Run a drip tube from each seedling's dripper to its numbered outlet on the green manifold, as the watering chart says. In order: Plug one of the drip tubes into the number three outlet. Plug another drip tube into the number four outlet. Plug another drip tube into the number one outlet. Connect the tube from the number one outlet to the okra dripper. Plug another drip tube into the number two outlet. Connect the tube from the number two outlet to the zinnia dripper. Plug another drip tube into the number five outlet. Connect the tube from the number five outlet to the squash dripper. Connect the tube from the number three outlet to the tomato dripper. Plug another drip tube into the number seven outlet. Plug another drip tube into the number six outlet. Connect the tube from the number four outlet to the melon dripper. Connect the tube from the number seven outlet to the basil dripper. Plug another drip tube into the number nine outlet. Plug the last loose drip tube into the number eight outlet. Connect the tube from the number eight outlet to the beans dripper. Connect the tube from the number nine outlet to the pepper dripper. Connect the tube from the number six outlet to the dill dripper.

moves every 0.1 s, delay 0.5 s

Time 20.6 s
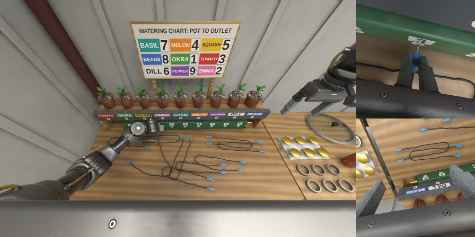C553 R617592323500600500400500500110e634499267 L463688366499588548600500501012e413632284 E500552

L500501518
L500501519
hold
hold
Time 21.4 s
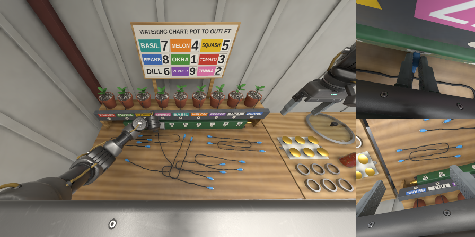C552 R617592324500600501400500500110e634499270 L463688372498589546600501501012e417630291 E500552

L501501508
L501500502
L501500498
L501500497
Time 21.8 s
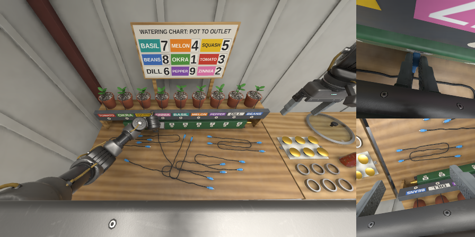C552 R617592324500600501400500500110e634499269 L463688372498589546600502501012e417630291 E500552

L501500497
hold
hold
L500500499500500500500
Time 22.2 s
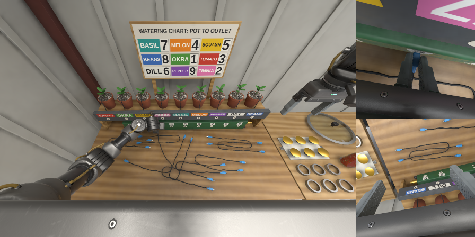C553 R617592323500600500400500500110e634499267 L463688369499588547600501501012e415630287 E500552

hold
hold
R499500500
L500500500
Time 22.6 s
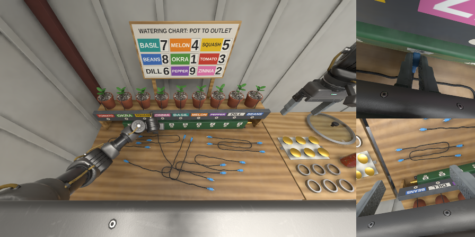C553 R617592323500600500400500500110e634499267 L463688369499587549600500501012e414630286 E500552

hold
hold
hold
L500500500500500500515
